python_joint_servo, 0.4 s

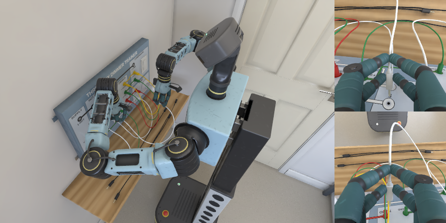R joints 91 50 -82 139 97 -88 0, 306 -98 306, 0 13 -99, 3 99 13, 0, tips 19 -6 131, 19 5 132, -19 10 131, -19 -12 131. L joints 69 28 -65 100 78 -100 -22, 457 54 268, -1 -14 -99, -2 99 -14, 0, tips 18 5 131, 19 -8 131, -19 -14 131, -19 11 131. Torso joints 798. Base. Camera 2 545 1016, 26 -62 -74, -90 -43 5
right.servo_j([1.585, 0.878, -1.428, 2.421, 1.689, -1.534, 0.005])
right.gripper.move(0.000)
right.move_thumb(0.019, -0.006, 0.131)
right.move_index(0.019, 0.005, 0.132)
right.move_middle(-0.019, 0.010, 0.131)
right.move_ring(-0.019, -0.012, 0.131)
left.servo_j([1.209, 0.486, -1.142, 1.749, 1.359, -1.741, -0.388])
left.gripper.move(0.000)
left.move_thumb(0.018, 0.005, 0.131)
left.move_index(0.019, -0.008, 0.131)
left.move_middle(-0.019, -0.014, 0.131)
left.move_ring(-0.019, 0.011, 0.131)
torso.move(0.798)
base.move(0.000, 0.000, 0.000)

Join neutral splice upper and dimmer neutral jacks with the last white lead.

right.servo_j([1.581, 0.861, -1.426, 2.418, 1.687, -1.527, 0.001])
right.move_thumb(0.019, 0.008, 0.124)
right.move_index(0.019, -0.017, 0.119)
right.move_middle(-0.019, -0.010, 0.121)
right.move_ring(-0.019, 0.008, 0.121)
left.servo_j([1.212, 0.482, -1.147, 1.733, 1.347, -1.732, -0.418])
left.move_thumb(0.018, 0.002, 0.130)
left.move_index(0.019, -0.004, 0.129)
left.move_middle(-0.019, -0.010, 0.129)
left.move_ring(-0.019, 0.007, 0.129)
